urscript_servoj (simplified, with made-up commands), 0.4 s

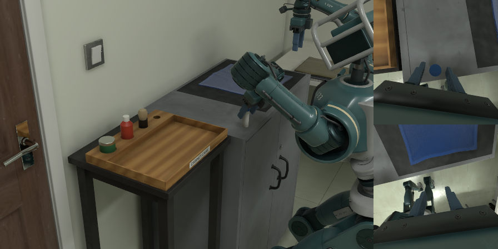R joints 155 59 -113 103 -50 115 -134, 327 -303 219, 0 0 -100, 0 -100 0, 46. L joints 139 30 -114 131 94 -59 81, 375 52 56, 47 -16 -87, -32 -95 0, 51. Torso joints 259. Base. Camera -221 1447 767, 46 -76 -45, -85 -52 0
right: servoj([2.7016, 1.0330, -1.9783, 1.8040, -0.8792, 2.0046, -2.3321])
right: rq_move(148)
left: servoj([2.4222, 0.5171, -1.9818, 2.2923, 1.6415, -1.0383, 1.4146])
left: rq_move(137)
set_torso([0.259])
set_base([0.000, 0.000, 0.0000])

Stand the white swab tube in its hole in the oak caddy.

left: servoj([2.4004, 0.5090, -1.9985, 2.2949, 1.6022, -1.0231, 1.4366])
